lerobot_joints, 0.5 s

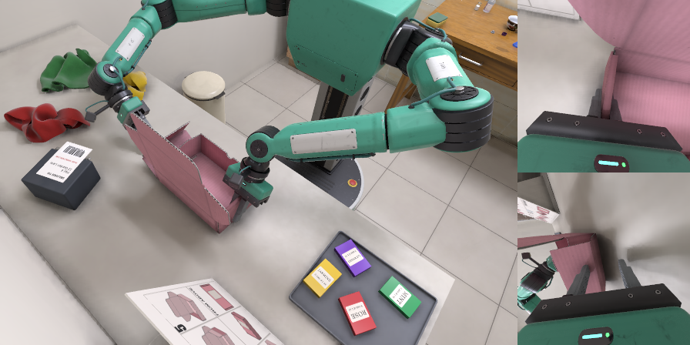R joints 75 49 -78 79 -50 64 -161, 684 -206 47, 4 81 -59, -2 -59 -81, 55. L joints 108 25 -121 96 -106 56 -104, 695 105 20, 47 -1 -88, -5 -100 -1, 9. Torso joints 528. Base. Camera 1008 376 737, -51 -34 -79, -63 78 6
{"right_j1.pos": 75.2, "right_j2.pos": 48.7, "right_j3.pos": -77.8, "right_j4.pos": 79.1, "right_j5.pos": -50.3, "right_j6.pos": 63.6, "right_j7.pos": -160.9, "right_grip.pos": 50, "left_j1.pos": 107.8, "left_j2.pos": 25.0, "left_j3.pos": -121.1, "left_j4.pos": 96.2, "left_j5.pos": -105.5, "left_j6.pos": 55.7, "left_j7.pos": -104.2, "left_grip.pos": 8, "t1.pos": 528.5, "forward.pos": 0.0, "left.pos": 0.0, "turn_left.pos": 0.0}

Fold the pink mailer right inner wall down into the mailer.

{"right_j1.pos": 77.4, "right_j2.pos": 46.5, "right_j3.pos": -78.5, "right_j4.pos": 80.5, "right_j5.pos": -49.7, "right_j6.pos": 61.7, "right_j7.pos": -157.8, "right_grip.pos": 42, "left_j1.pos": 107.3, "left_j2.pos": 24.4, "left_j3.pos": -122.1, "left_j4.pos": 96.5, "left_j5.pos": -109.0, "left_j6.pos": 55.5, "left_j7.pos": -101.4, "left_grip.pos": 4, "t1.pos": 528.2, "forward.pos": 0.0, "left.pos": 0.0, "turn_left.pos": 0.0}
